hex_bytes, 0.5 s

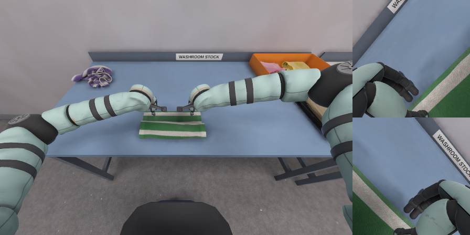R 76 447 380, 0 100 0, 0 0 100, 25, tips 13 21 104, 18 58 105, 4 59 105. L -109 447 380, 0 100 0, 0 0 -100, 25, tips 13 -21 104, 18 -58 105, 3 -58 105. Base. Head 0 40. Camera 1280, 0 80 61, 100 0 0

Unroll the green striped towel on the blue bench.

80080B892800800800ABF8008008008008008008008008007FE7E7891800800800AC9800800800800800800800800800800800800800800
